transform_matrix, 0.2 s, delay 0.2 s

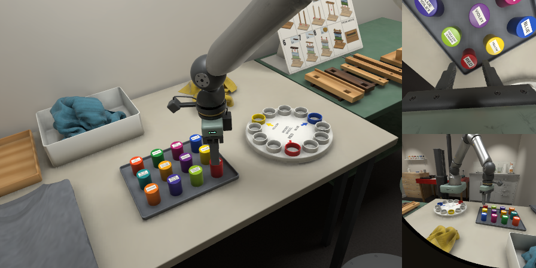R 425 -391 839, 0 0 -100, -50 -87 0, 50. Base. Camera 715 156 1361, -34 -73 -60, -87 48 -9
matrix: 0.865 -0.501 -0.003 0.425 -0.501 -0.865 -0.002 -0.391 -0.002 0.003 -1.000 0.839; gripper: 0.050
base: 0.000 0.000 0.000

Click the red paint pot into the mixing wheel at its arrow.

matrix: 0.866 -0.501 -0.004 0.424 -0.501 -0.866 -0.001 -0.391 -0.003 0.003 -1.000 0.804
